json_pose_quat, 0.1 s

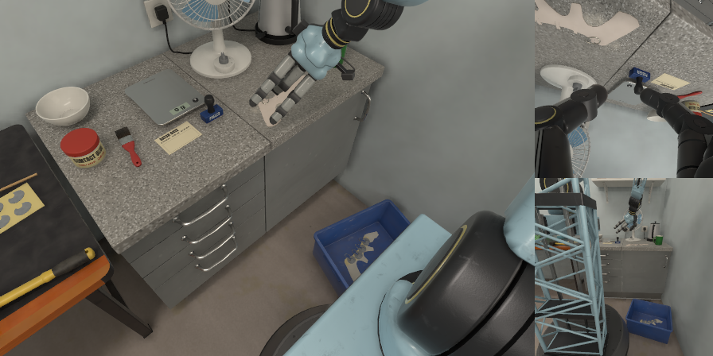R 623 -280 909, 59 20 -78, -41 91 -8, 39, tips 0 -32 176, 30 125 157, 0 30 178, -30 125 156. Camera 141 196 1406, 45 -39 -80, -67 -75 0
{"arm": {"position": [0.623, -0.280, 0.909], "rotation": [0.326, -0.211, 0.921, 0.032], "gripper": 0.039, "thumb": [0.000, -0.032, 0.176], "index": [0.030, 0.125, 0.157], "middle": [0.000, 0.030, 0.178], "ring": [-0.030, 0.125, 0.156]}}

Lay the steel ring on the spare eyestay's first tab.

{"done": true}
